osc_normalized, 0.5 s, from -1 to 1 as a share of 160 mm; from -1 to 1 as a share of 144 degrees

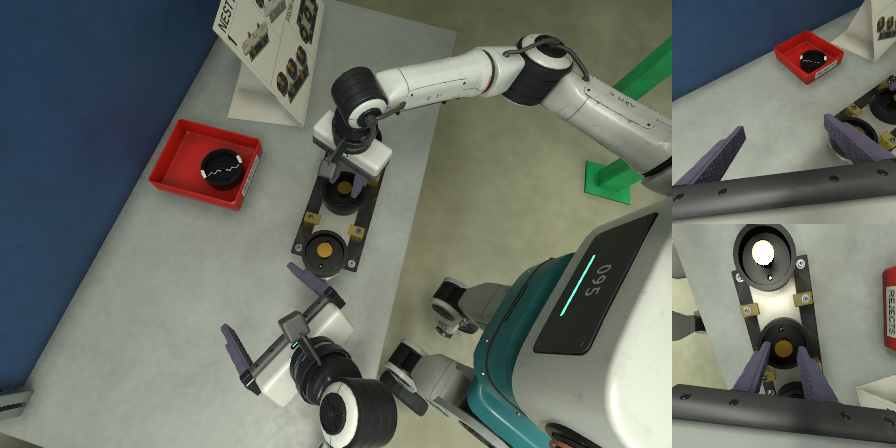R 516 -9 98, 0 0 -100, 100 5 0, 44. L 469 270 167, 70 -7 -71, -9 -100 0, 128. Base. Camera 360 260 725, 17 -28 -94, -77 -63 5

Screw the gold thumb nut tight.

[0.147, -0.273, 0.234, 0.016, -0.083, 0.022, -0.45, 0.000, 0.000, 0.000, 0.000, 0.000, 0.000, -1.00, 0.000, 0.000, 0.000]
